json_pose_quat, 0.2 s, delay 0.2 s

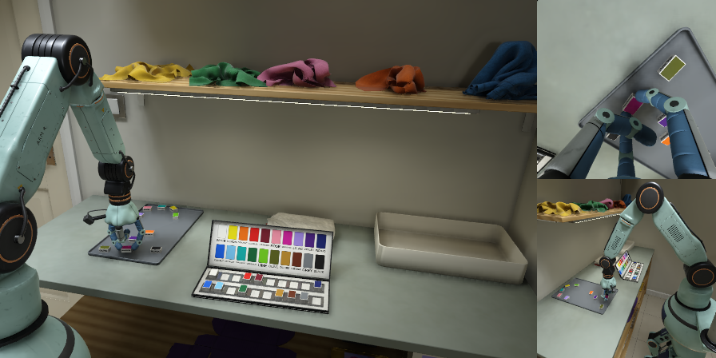R 419 34 853, -1 0 -100, 96 28 -1, 34, tips 0 28 102, 21 11 147, -21 11 147. Base. Camera -494 -592 1476, 91 20 -36, 22 -98 2
{"arm": {"position": [0.419, 0.034, 0.853], "rotation": [0.004, -0.602, -0.799, 0.002], "gripper": 0.034, "thumb": [0.000, 0.028, 0.102], "index": [0.021, 0.011, 0.147], "middle": [-0.021, 0.011, 0.147]}, "base": [0.000, 0.000, 0.000]}

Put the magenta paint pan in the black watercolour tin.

{"arm": {"position": [0.405, -0.038, 0.876], "rotation": [0.003, -0.512, -0.859, 0.001], "gripper": 0.019, "index": [0.011, 0.010, 0.144], "middle": [-0.010, 0.010, 0.143]}}
